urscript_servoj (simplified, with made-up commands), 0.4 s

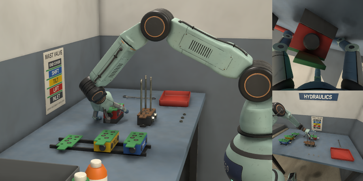R joints 27 47 84 -68 60 47, 405 -459 46, -31 -79 -53, 92 -40 6, 113, tips 0 -82 147, 41 27 147, -54 32 147. Torso joints 199. Base. Camera 583 1232 505, -17 -96 -22, -98 17 0
servoj([0.4631, 0.8178, 1.4641, -1.1782, 1.0429, 0.8134])
rq_move(52)
set_thumb([0.000, -0.082, 0.147])
set_index([0.041, 0.027, 0.147])
set_middle([-0.054, 0.032, 0.147])
set_torso([0.199])
set_base([0.000, 0.000, 0.0000])

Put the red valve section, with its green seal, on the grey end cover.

servoj([0.4636, 0.8151, 1.4634, -1.1689, 1.0383, 0.8058])
rq_move(30)
set_thumb([0.000, -0.066, 0.147])
set_index([0.071, 0.039, 0.143])
set_middle([-0.056, 0.032, 0.146])
set_base([0.000, 0.000, 0.0002])
